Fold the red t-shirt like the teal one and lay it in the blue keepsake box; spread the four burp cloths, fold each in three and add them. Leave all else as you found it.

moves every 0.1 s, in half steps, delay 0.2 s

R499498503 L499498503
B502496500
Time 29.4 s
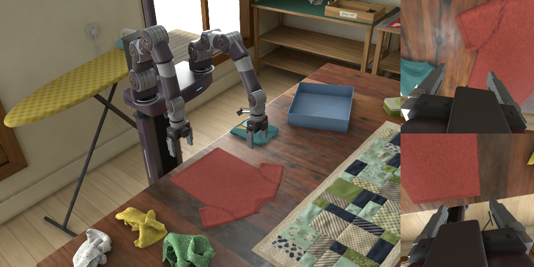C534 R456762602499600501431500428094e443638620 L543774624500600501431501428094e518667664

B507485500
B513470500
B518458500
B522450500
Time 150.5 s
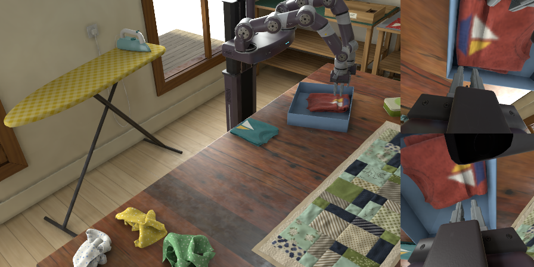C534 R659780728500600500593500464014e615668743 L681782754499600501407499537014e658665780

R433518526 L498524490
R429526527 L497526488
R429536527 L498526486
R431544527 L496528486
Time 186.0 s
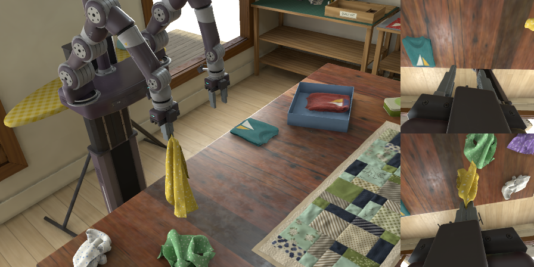C534 R455703539501600500431501428005e418591563 L501715616501600501420501441048e483592630

B499554500
B499560499
B499559499
B500556500
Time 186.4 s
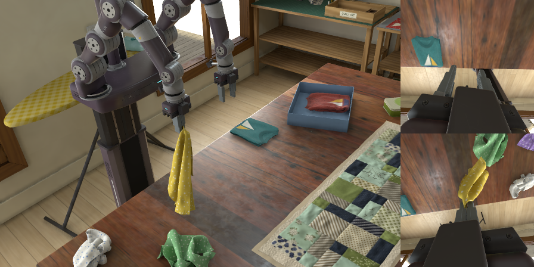C534 R469703555500600500431500428005e432591579 L515715632500600500420500441048e497593646

B500549500
B499539500
B499526500
B500513500
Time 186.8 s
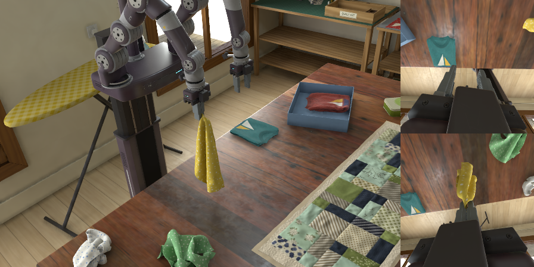C534 R485703572500600500431500428005e446591594 L531715649500600500419500441048e511592661

hold
hold
hold
hold
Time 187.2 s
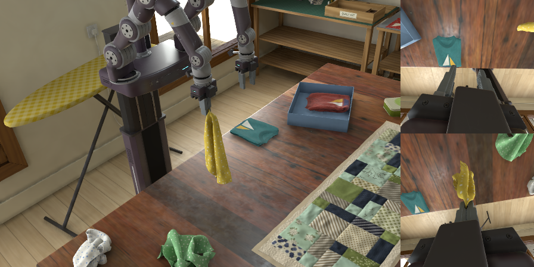C534 R487703575500600500431500428005e448591596 L534715652500600500419500441048e513592663

hold
hold
hold
hold
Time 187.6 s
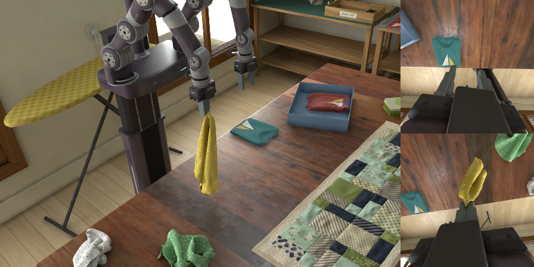C534 R487703575500600500431500428005e448591597 L534715652500600500419500441048e513592664

hold
hold
hold
hold
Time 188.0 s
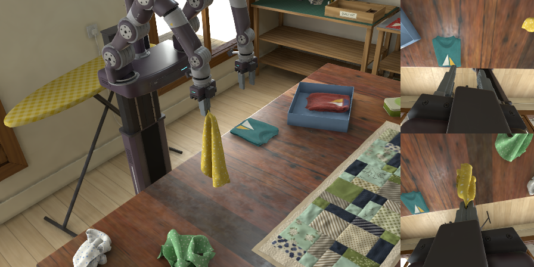C534 R487703575500600500431500428005e448591597 L533715652500600500419500441048e513592664

hold
hold
hold
hold
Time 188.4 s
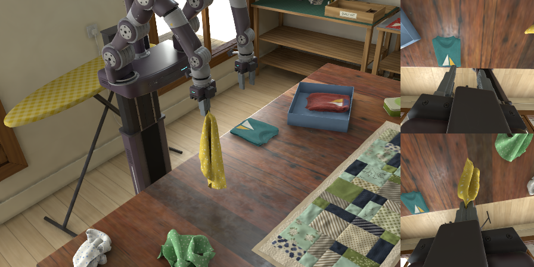C534 R487703575500600500431500428005e448591597 L534715652500600500419500441048e513592664

hold
hold
hold
hold
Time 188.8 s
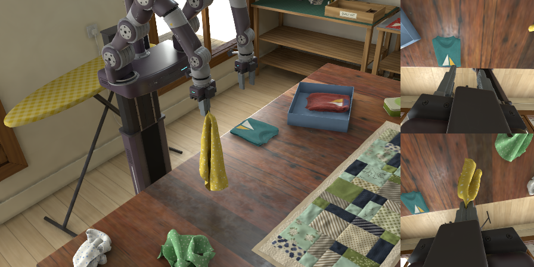C534 R487703575500600500431500428005e448591597 L533715652500600500419500441048e513592664

hold
hold
hold
hold
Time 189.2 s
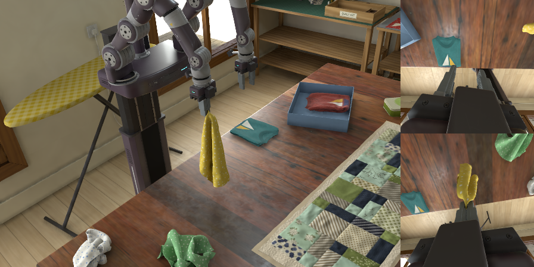C534 R487703575500600500431500428005e448591597 L534715652500600500419500441048e513592664

hold
hold
hold
hold
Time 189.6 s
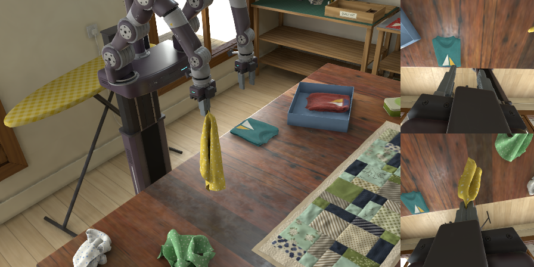C534 R487703575500600500431500428005e448591597 L534715652500600500419500441048e513592664

hold
hold
hold
hold
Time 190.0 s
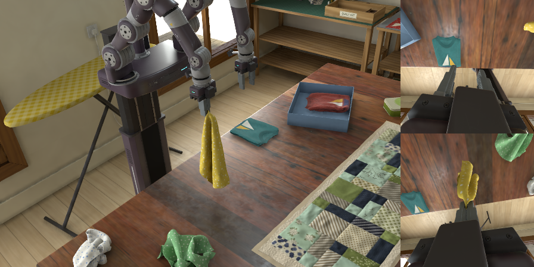C534 R487703575500600500431500428005e448591597 L534715652500600500419500441048e513592664

hold
hold
hold
hold
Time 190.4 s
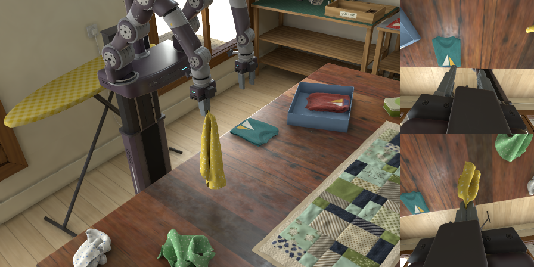C534 R487703575500600500431500428005e448591597 L534715652500600500419500441048e513592664

hold
hold
hold
hold
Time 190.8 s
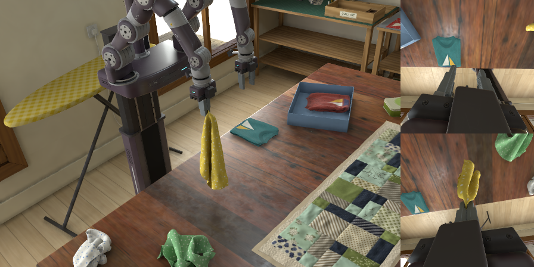C534 R487703575500600500431500428005e448591597 L534715652500600500419500441048e513592664

hold
hold
hold
hold
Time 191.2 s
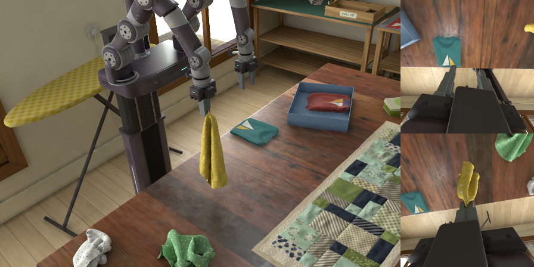C534 R487703575500600500431500428005e448591597 L534715652500600500419500441048e513592664

hold
hold
hold
hold
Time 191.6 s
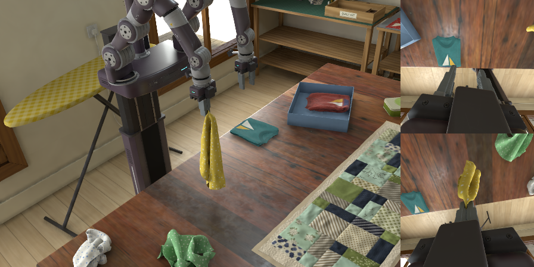C534 R487703575500600500431500428005e448591597 L534715652500600500419500441048e513592664

hold
hold
hold
hold
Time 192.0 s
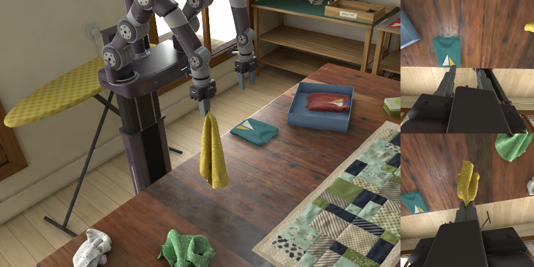C534 R487703575500600500431500428005e448591597 L534715652500600500419500441048e513592664

hold
hold
hold
hold
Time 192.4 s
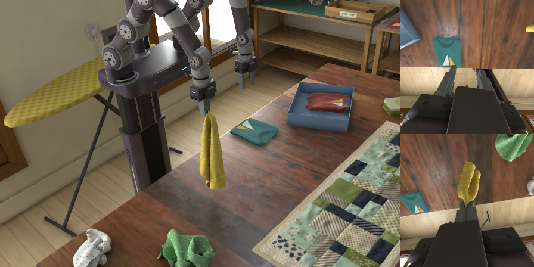C534 R487703575500600500431500428005e448591597 L534715652500600500419500441048e513592664

hold
hold
hold
hold
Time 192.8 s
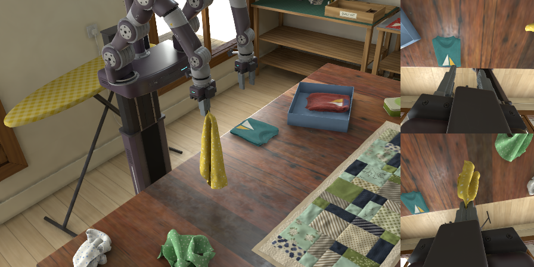C534 R487703575500600500431500428005e448591597 L534715652500600500419500441048e513592664

R502498499500486500500 L491502489497498497500
R504498498500472500500 L485508476492498493500
R505498498500466500500 L481510471490498492500
R505496498500466500500 L481510471490498493497
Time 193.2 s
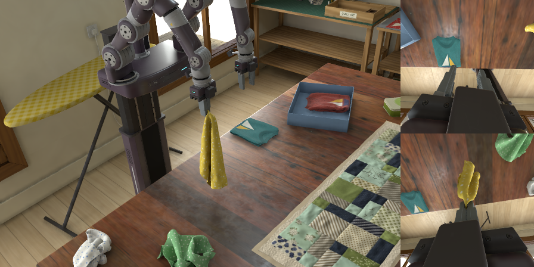C534 R488703575500600500436500423005e449591596 L533716650502600499420500440048e513593662

R507496497500466500500 L482508471490498493500
R505498498497466499500 L485508472490496492500
R505498498497466499500 L481508473490496492500
R504496498500466500500 L477510473490498493500
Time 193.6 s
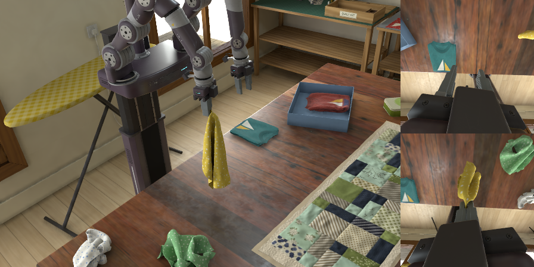C534 R490703574500600501457500410005e449592596 L529719644507599492421501439045e509595660

R505496498500466500500 L477512473490498493500
R507498497500466500500 L479512472489498494496
R507498497500466500500 L479512472489498494500
R507498497499466498500 L477514473490496493500
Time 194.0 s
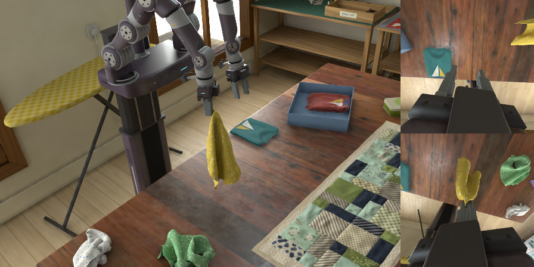C534 R491702573500600500480500402002e450593596 L526721637514598485422501437045e499601663

R505498498499466498500 L477514473490496493500
R505498498500466500500 L477512473490498493500
R505498498498466501500 L477512473489504494500
R507498497498468501500 L478512475489508494497
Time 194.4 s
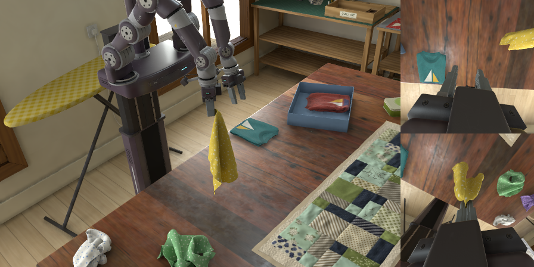C534 R493702573500600500505500400002e451594595 L522724631519596478424500435041e491606665

R504498500500480500500 L486508484
L493502494497504499500
hold
hold
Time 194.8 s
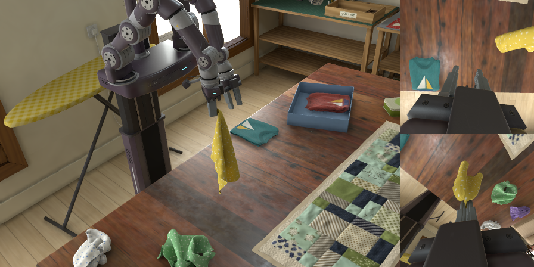C534 R494702572500600500523500403002e452594595 L519727627521594472422500438038e486611668

L497498499
hold
R498498501500494500500 L495502498498502496500e501502493
R500498500500486500500 L488506488494504496500e500506491
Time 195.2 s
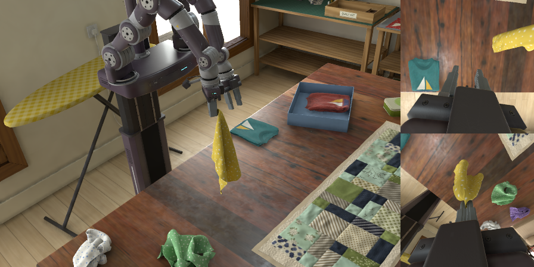C534 R495702572500600500523500403002e452594595 L519727626521594472421499439038e486612668

R502498499500482500500e503502501 L482508480490506498500e506504480
R504498498499478498500 L481510478490508498500e507504477
R505498498499472498500 L480514476492510497500e505510476
R505498498500468500500 L477518473490510493500e503516472
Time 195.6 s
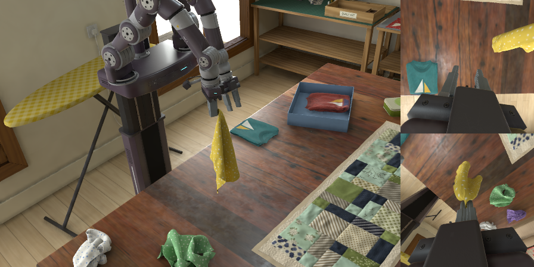C534 R495702572500600500531500405002e452594595 L517728624522592469420500441038e487612666

R505498498500466500500 L474520470490512493500e503518468
R507498497500466500500e504504498 L474520470489512494497e505520463
R505500498500466500500 L475520469489512494500e504522465
R505498498498466501500 L475518469488512492500e499524468
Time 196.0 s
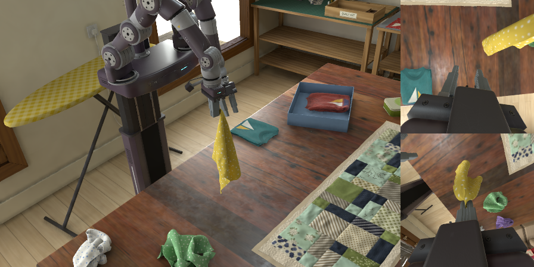C534 R497702571500600500553500415002e453595594 L513733618523589461415499448036e488616658

R505498498497466499500 L476516471488512492500e497524469
R505498498499466498500 L475514474489512494500e495526474
R505498498500466500500 L474514477489512494500e495524474
R504498498500466500500 L476512476489512494497e495524474
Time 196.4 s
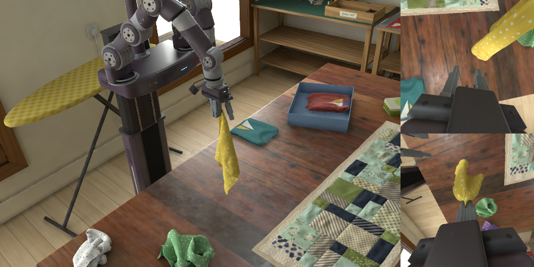C534 R498702570500600500573500431002e454596594 L508737611524584452411499455035e487621651

R505498498500464500500e502500499 L476510476489510494497e492524482
R505498498500464500500 L477510478489508496500
R504498498500464500500 L478508479489508496500
R503498501500464500500 L478508479489508496500
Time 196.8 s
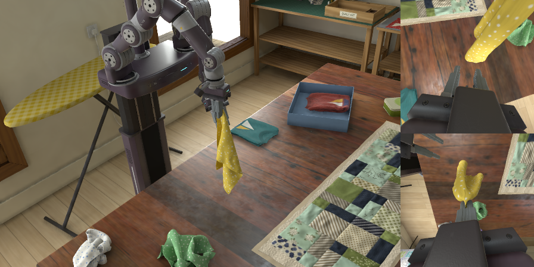C534 R500702569500600500588500452002e454597594 L503740606523579444407500462032e485626647

R504498498500464500500 L476508480489508496500e494524481
R504498498500464500500 L478508479488508497500e497524475
R504498498499464498500 L478508479488508497500
R504498498497464499500 L478506481490508498500
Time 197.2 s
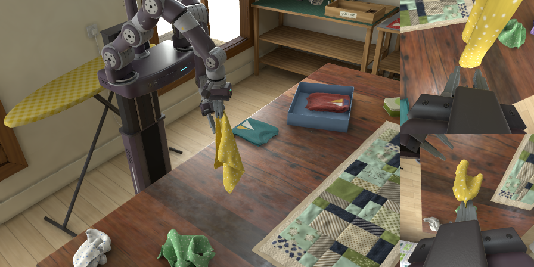C534 R501702569500600501596500473002e455598594 L499741601522575438406500467032e483630645

R504498498498464501500 L477504484490510498500
R503498501500464500500 L477504484489510496497
R504498500500462500500 L479504483488508497500
R502498499500468500500 L481502487490506498500
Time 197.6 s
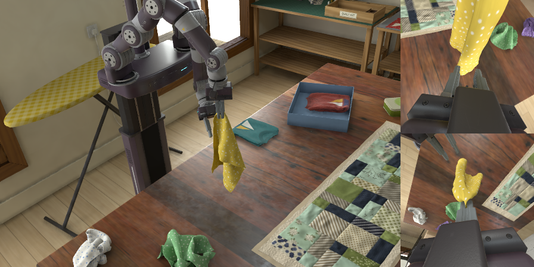C534 R502702568500600500600500499002e455599593 L495743597520570431404500472032e482634642

R500498500500482500500 L488500492495504498500
L496498500
R499498503
hold
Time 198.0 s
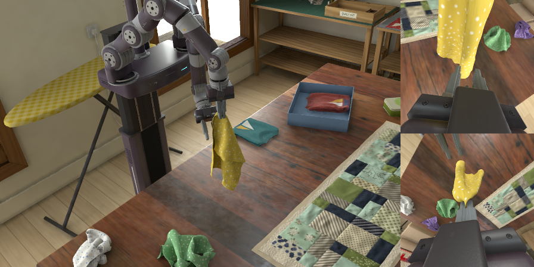C534 R503702567500600500598500521002e456599593 L492744594518565426403500477029e480638641

R499498503500498500500
hold
hold
hold
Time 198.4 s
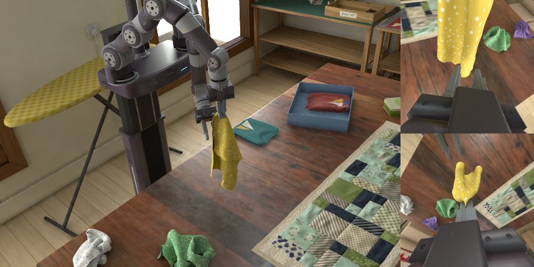C534 R503702567500600500598500521002e456599593 L492744594518565426403500477029e480638641

hold
hold
hold
hold
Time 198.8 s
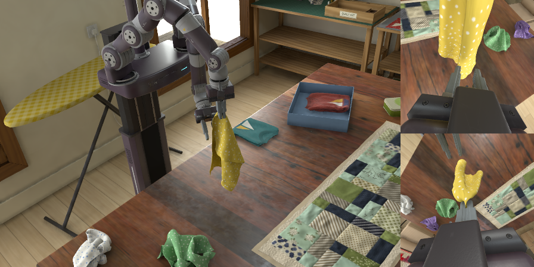C534 R503702567500600500598500521002e456599593 L492744594518565426403500477029e480638641

hold
hold
hold
hold
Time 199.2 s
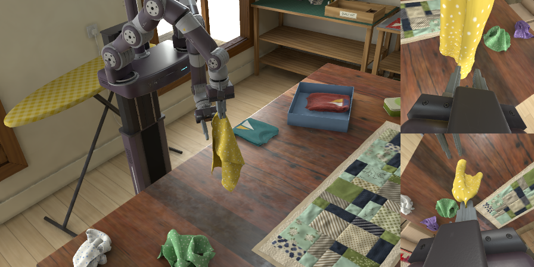C534 R503702567500600500598500521002e456599593 L492744594518565426403500477029e480638641

hold
hold
hold
hold
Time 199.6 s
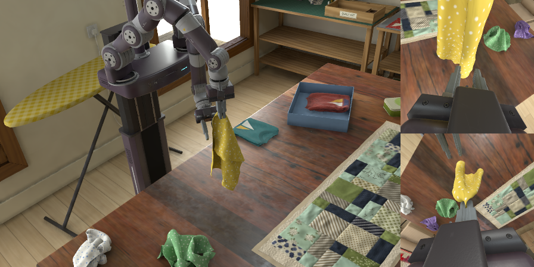C534 R503702567500600500598500521002e456599593 L492744594518565426403500477029e480638641

hold
hold
hold
hold
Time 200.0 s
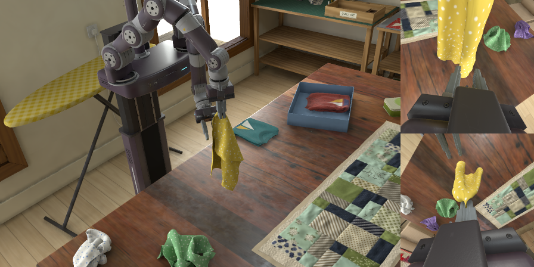C534 R503702567500600500598500521002e456599593 L492744594518565426403500477029e480638641

hold
hold
hold
hold
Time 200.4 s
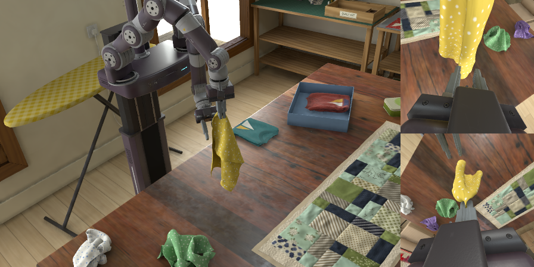C534 R503702567500600500598500521002e456599593 L492744594518565426403500477029e480638641

hold
hold
hold
hold
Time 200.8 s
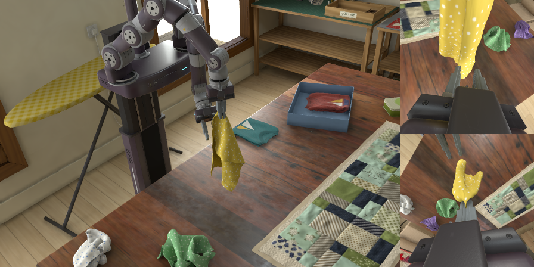C534 R503702567500600500598500521002e456599593 L492744594518565426403500477029e480638641

hold
hold
hold
hold
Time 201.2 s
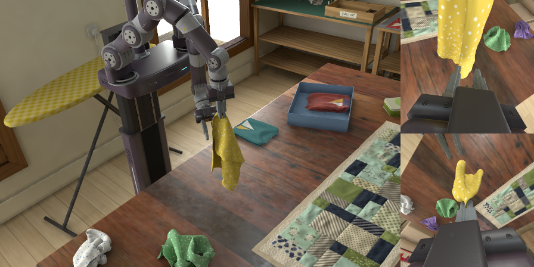C534 R503702567500600500598500521002e456599593 L492744594518565426403500477029e480638641

hold
hold
hold
hold
hold
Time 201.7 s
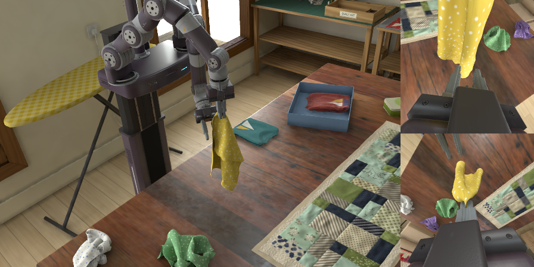C534 R503702567500600500598500521002e456599593 L492744594518565426403500477029e480638641

hold
hold
hold
hold
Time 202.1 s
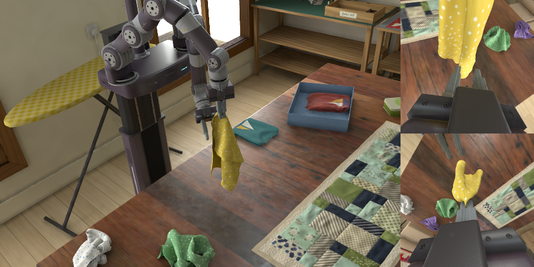C534 R503702567500600500598500521002e456599593 L492744594518565426403500477029e480638641

hold
hold
hold
hold
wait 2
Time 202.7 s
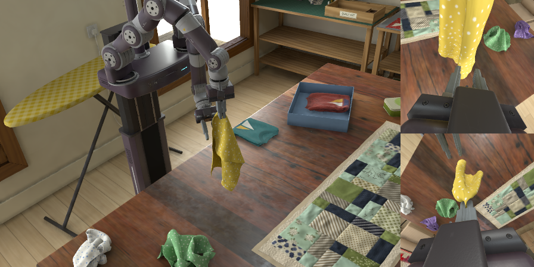C534 R503702567500600500598500521002e456599593 L492744594518565426403500477029e480638641

hold
hold
hold
hold
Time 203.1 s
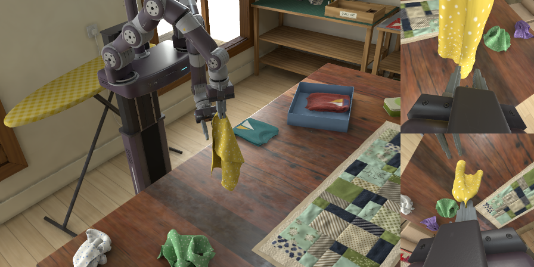C534 R503702567500600500598500521002e456599593 L492744594518565426403500477029e480638641

hold
hold
hold
hold
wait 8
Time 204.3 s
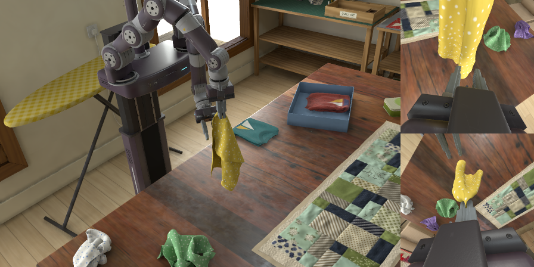C534 R503702567500600500598500521002e456599593 L492744594518565426403500477029e480638641

hold
R499498503500514500500 L498502505
R499498503500526500500 L497506512
R499498503500532500500 L496506515e502510495
R499498503500532500500 L498506514e502508490
